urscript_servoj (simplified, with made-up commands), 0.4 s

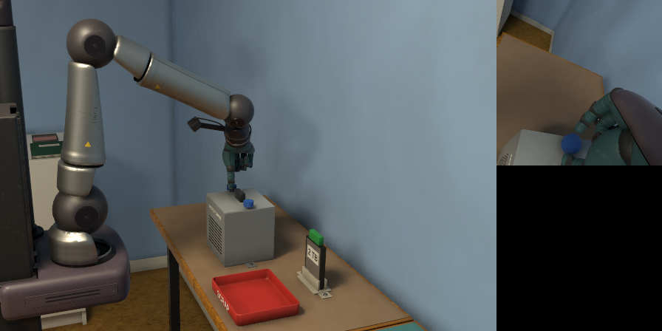R joints -7 8 -7 109 43 57 -90, 446 115 1008, 0 -1 -100, 36 93 -1, 17, tips 16 25 124, 15 70 125, 7 44 67, -10 41 59, -22 40 53. Torso joints 611. Camera -39 -1246 1493, 35 89 -29, 93 -36 1
servoj([-0.1235, 0.1315, -0.1195, 1.9029, 0.7450, 0.9890, -1.5788])
rq_move(211)
set_thumb([0.016, 0.025, 0.124])
set_index([0.015, 0.070, 0.125])
set_middle([0.007, 0.044, 0.067])
set_ring([-0.010, 0.041, 0.059])
set_little([-0.022, 0.040, 0.053])
set_torso([0.611])

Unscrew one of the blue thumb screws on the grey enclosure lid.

servoj([-0.2141, -0.0474, -0.0469, 2.0911, 0.3848, 0.5092, -0.5973])
rq_move(209)
set_index([0.015, 0.069, 0.125])
set_middle([0.007, 0.044, 0.072])
set_ring([-0.010, 0.041, 0.064])
set_little([-0.022, 0.040, 0.058])
